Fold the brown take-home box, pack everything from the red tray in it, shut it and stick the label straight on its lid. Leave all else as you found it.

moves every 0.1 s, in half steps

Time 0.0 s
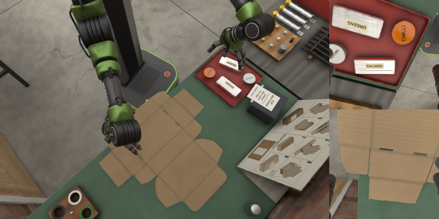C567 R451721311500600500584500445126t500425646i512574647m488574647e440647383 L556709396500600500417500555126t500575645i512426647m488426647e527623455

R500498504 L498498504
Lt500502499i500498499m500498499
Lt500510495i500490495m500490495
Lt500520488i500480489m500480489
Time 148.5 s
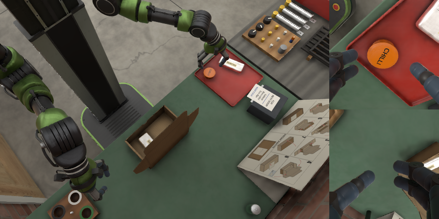C567 R447684269515599495484507598024t500479645i512520646m488520646e379658347 L544729399500599487600500499068t500543645i512458647m488458647e444657428

L499576482
L499562488
L498538496
L498520500
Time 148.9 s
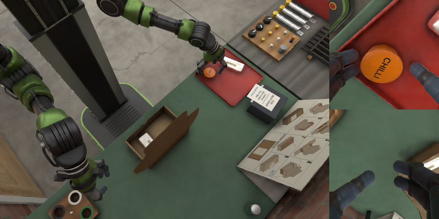C567 R448684269515599495484507598024t500479645i512520646m488520646e379658348 L545739397500599487600500499068t500543645i512458647m488458647e448657428

L498508502
hold
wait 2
Lt500495500i500505500m500505500
hold
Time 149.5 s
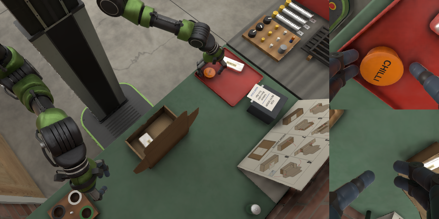C567 R447684269515599495484507598024t500479645i512520646m488520646e379658348 L544739397500599487600500499064t500541645i512460647m488460647e448657428

Lt500495500i500505500
Lt500495500i500505500m500505500
Lt500495500i500505500m500505500
Lt500495500i500505500m500505500
Lt500495500i500505500m500506500
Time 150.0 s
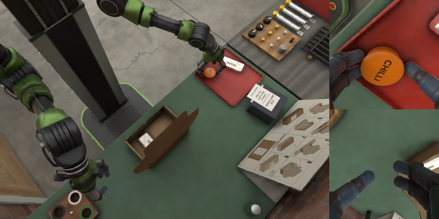C567 R447684269515599495484507598024t500479645i512520646m488520646e379658348 L544739397500599487600500499052t500535645i512466647m488466647e448657428

Lt500495500i500505500m500506500
Lt500500501i500505500m500501499
Lt500501500i500505500
Lt500495499i500502499m500504499
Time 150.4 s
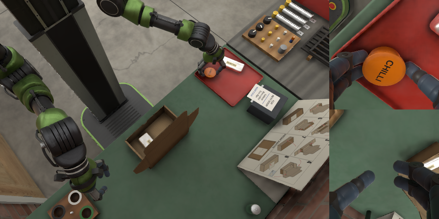C567 R447684269515599495484507598024t500479645i512520646m488520646e379658348 L544739397500599487600500499048t500534646i512471647m488468647e448657428

Lt500488497i500506498m500509498
Lt500482495i500510497m500513497
Lt500483495i500512497m500514497
Lt500484496i500512497m500514497
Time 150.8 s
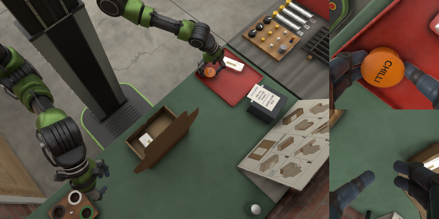C567 R447684269515599495484507598024t500479645i512520646m488520646e379658348 L544739397500599487600500499043t500530644i512471646m488469646e448657428

Li500513497
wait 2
L498496502
L498490502
L498474502
L498450500
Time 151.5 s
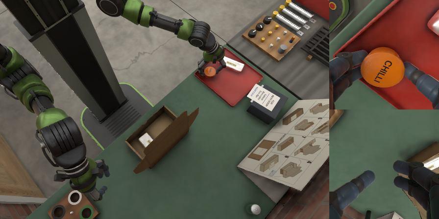C567 R447684269515599495484507598024t500479645i512520646m488520646e379658348 L545737397500599486600500499043t500530644i512471646m488469646e447657428

L498438500
L498438500
L498454502
hold
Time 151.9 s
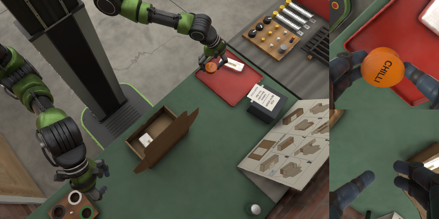C567 R447684269515599495484507598024t500479645i512520646m488520646e379658348 L544728397500599487600500499043t500530644i512471646m488469646e445657429

L500488502
hold
hold
hold
L489484491500496500500
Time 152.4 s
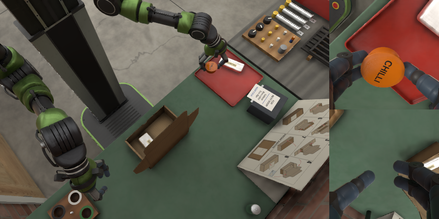C567 R447684269515599495484507598024t500479645i512520646m488520646e379658348 L545727397500599487600500499043t500530644i512471646m488469646e445657429

L478468478500490500500
L460446455500480500500
L447434433500468500500
L435440406500448502500
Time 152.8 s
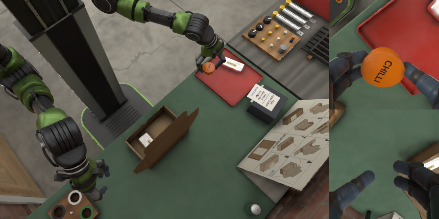C567 R447684269515599495484507598024t500479645i512520646m488520646e379658348 L539720391501599487600500509043t500530644i512471646m488469646e443656432

L431456388502430500500
L424472375500418500500
L415484369500416498500
L398490371498430498500
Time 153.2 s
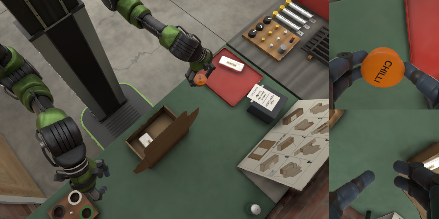C567 R447684269515599495484507598024t500479645i512520646m488520646e379658347 L527714371506599489587500549043t500530644i512471646m488469646e450657433

L384496378498450500500
L371500387498468500500
L365504391498480502500
L365510391496490498500
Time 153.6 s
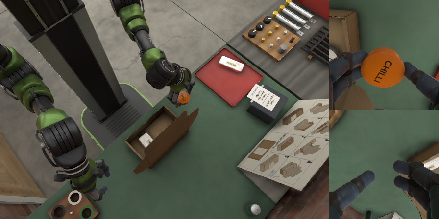C567 R447684269515599495484507598024t500479645i512520646m488520646e379658348 L508714351511599490573499569043t500530644i512471646m488469646e458658426

L373518391492494497500
L392538401
L414560419498500502500
L444586445503500506500
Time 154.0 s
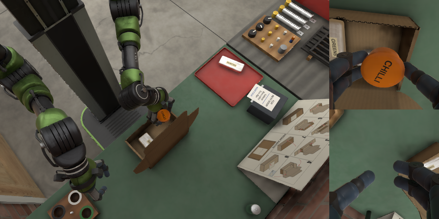C567 R447684269515599495484507598024t500479645i512520646m488520646e379658348 L490719334514598487571499571043t500530644i512471646m488469646e459657414

L470600471507502511500
L489594491
L496578500
L498554502
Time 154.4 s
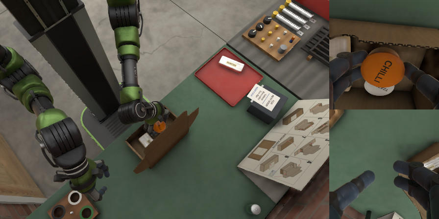C567 R447684269515599495484507598024t500479645i512520646m488520646e379658348 L486735330510599491571499570043t500530644i512471646m488469646e460656406

L498534504
L500516502
hold
L500500502
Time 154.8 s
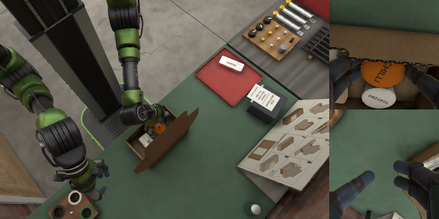C567 R447684269515599495484507598024t500479645i512520646m488520646e379658348 L486740330510599490571500570043t500530644i512471646m488469646e460655404

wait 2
Lt500493499i500507499m500507499
Lt500501500i500501500m500501500
Lt500501500i500498500m500498500
Lt500502500i500497500m500497500
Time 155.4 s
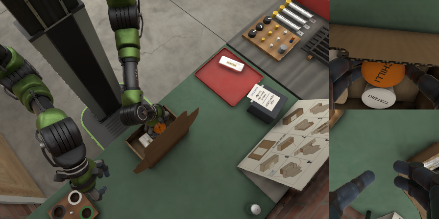C567 R447684269515599495484507598024t500479645i512520646m488520646e379658348 L486740330510599490571500570046t500532645i512470647m488468646e460655404

Lt500503500i500496500m500496500
Lt500505500i500493500m500495500
Lt500505500
Li500496500
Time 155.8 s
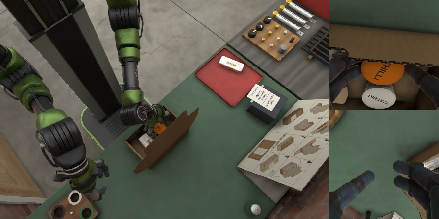C567 R447684269515599495484507598024t500479645i512520646m488520646e379658348 L486740330510599490571500570056t500536645i512464647m488463646e460655404

Lt500502501m500499500
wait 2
L500496502
L500484502
L500468502
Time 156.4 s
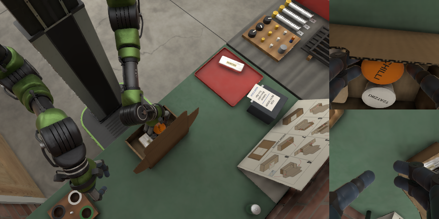C567 R447684269515599495484507598024t500479645i512520646m488520646e379658348 L486739330510599490571500570059t500538646i512463647m488463646e460655405

L500442500
L500414498498500498500
L510398503496500496500
L525398514496500496500
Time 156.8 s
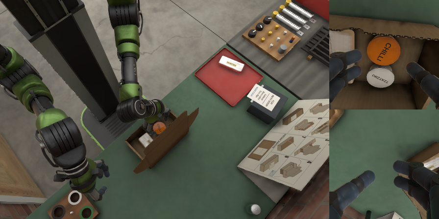C567 R447684269515599495484507598024t500479645i512520646m488520646e379658348 L486727330511599489571500570059t500538646i512463647m488463646e459656408

L553414534
L585440561500498500500
L611464585504498502500
L626480607504496502500
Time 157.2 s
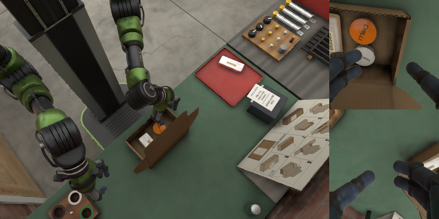C567 R447684269515599495484507598024t500479645i512520646m488520646e379658348 L498715338511599489571500570059t500538646i512463647m488463646e460657416

L629488619504494502500
L626494627502492500500
L624496633502490498500
L621498634500488498500
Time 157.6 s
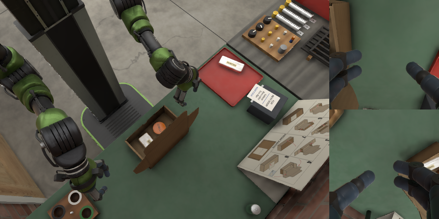C567 R447684269515599495484507598024t500479645i512520646m488520646e379658348 L519714358509599490568501573059t500538646i512463647m488463646e458658425

L619498636500484498500
L617500636500482498500
L617504638502480498500
L617506636502478498500
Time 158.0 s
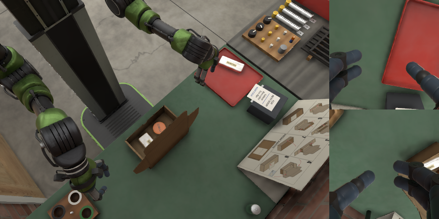C567 R447684269515599495484507598024t500479645i512520646m488520646e379658348 L539714380510599491561501579059t500538646i512463647m488463646e456658426

L615514634502478496500
L614528632502478496500
L602538621502480496500
L586540601500484498500
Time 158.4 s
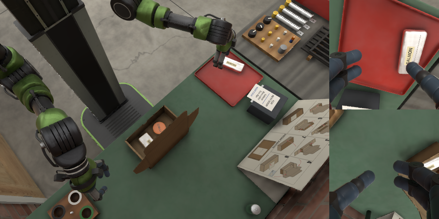C567 R447684269515599495484507598024t500479645i512520646m488520646e379658348 L558718402511599493551501586059t500538646i512463647m488463646e462658423

L560534573500488498500
L534520545
L516510521
hold
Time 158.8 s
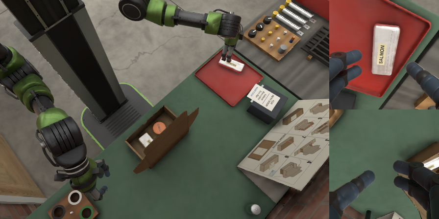C567 R448684269515599495484507598024t500479645i512520646m488520646e379658348 L566722412512599493546501589059t500538646i512463647m488463646e468657422

hold
hold
hold
hold
hold
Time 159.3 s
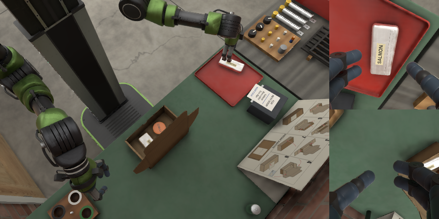C567 R447684269515599495484507598024t500479645i512520646m488520646e379658348 L566722412512599493546500589059t500538646i512463647m488463646e468657422

L504516496t500502500i500498500m500498500
L513536493500502500500
L521562490500504500500
L525576488500506500500
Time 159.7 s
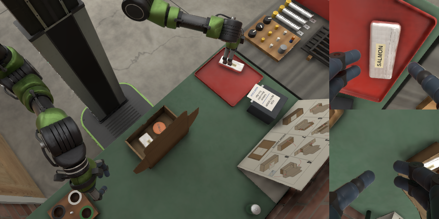C567 R447684269515599495484507598024t500479645i512520646m488520646e379658348 L569729411512599493547500588062t500540646i512461647m488461646e471657421

L519576492
L510562495
L504540498
L498520500
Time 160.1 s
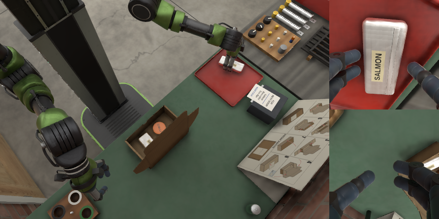C567 R448684269515599495484507598024t500479645i512520646m488520646e379658348 L571739410512599493549500587062t500540646i512461646m488461646e477656420

hold
hold
hold
hold
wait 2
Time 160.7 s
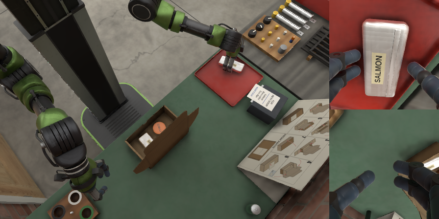C567 R447684269515599495484507598024t500479645i512520646m488520646e379658348 L571740410512599493549500587062t500540646i512461647m488461646e477656420

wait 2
Lt500495500i500505500m500505500
hold
Lt500495500i500505500m500505500
Lt500495500i500505500m500505500
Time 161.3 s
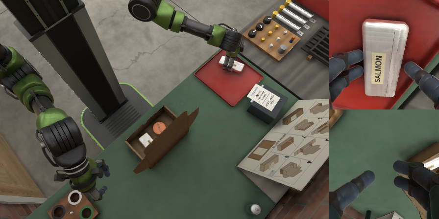C567 R447684269515599495484507598024t500479645i512520646m488520646e379658348 L571740410512599493549500587053t500535646i512466647m488466646e477656420

Lt500495500i500505500m500505500
Lt500495500i500505500m500505500
Lt500494500i500505500m500505500
Lt500498500i500501500m500501500
Lt500493498i500505499m500505499
Lt500487496i500510498m500509498
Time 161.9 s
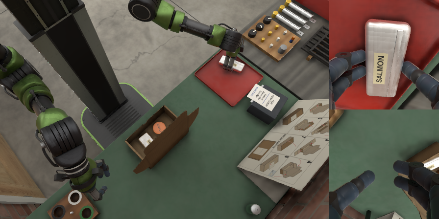C567 R447684269515599495484507598024t500479645i512520646m488520646e379658348 L571740410512599493549500587044t500531646i512469647m488469647e477656420

Lt500483495i500513497m500513497
L498498500i500513497
Li500515497m500514497
Lt500485496
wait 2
L498490500
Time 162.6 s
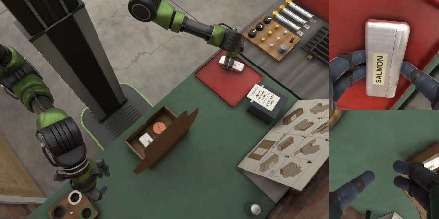C567 R447684269515599495484507598024t500479645i512520646m488520646e379658348 L571740410512599493549500587041t500528645i512470647m488470646e477656420

L498476500
L498456502
L498436502
L498434502
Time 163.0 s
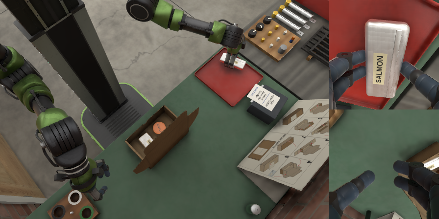C567 R448684269515599495484507598024t500479645i512520646m488520646e379658348 L571732410512599493549500587041t500528645i512470647m488470646e475656420

L498450502
L498472500
hold
hold
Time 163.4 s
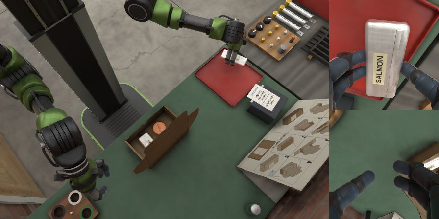C567 R447684269515599495484507598024t500479645i512520646m488520646e379658348 L571728409512599493549500587041t500528645i512470647m488470646e474656421

hold
L487484491500502500500
L472470476
L448450452500506500500
L428436430500508500500
